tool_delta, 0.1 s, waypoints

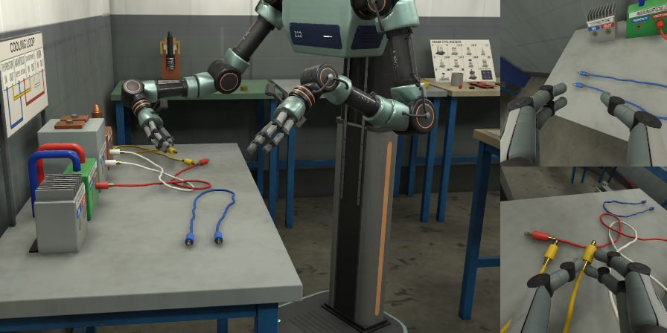R -246 424 1701, 55 61 -57, -46 -35 -82, 7, tips 0 -9 144, 12 23 147, -12 8 143. L 22 309 1260, -62 57 -53, -38 37 85, 49, tips 0 34 145, 12 -33 146, -12 -32 146. Base. Camera 487, 0 27 96, 100 -1 0

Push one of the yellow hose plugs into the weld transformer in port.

R500505472480490517493t500514493i500500500m500479488 L500500499501500499499t500500500i500500500m500500500 B500500500
